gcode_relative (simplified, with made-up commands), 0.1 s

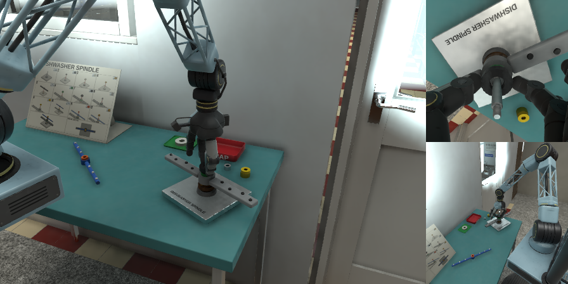R 567 -231 118, 0 0 -100, 61 79 0, 40, tips 0 -33 176, 30 96 176, 0 30 178, -30 94 176. Camera -197 -794 669, 73 52 -45, 58 -81 1

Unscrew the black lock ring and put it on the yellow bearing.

G91 G1 X0.0 Y0.0 Z0.0 A0.0 B-0.1 C10.4 S24.9
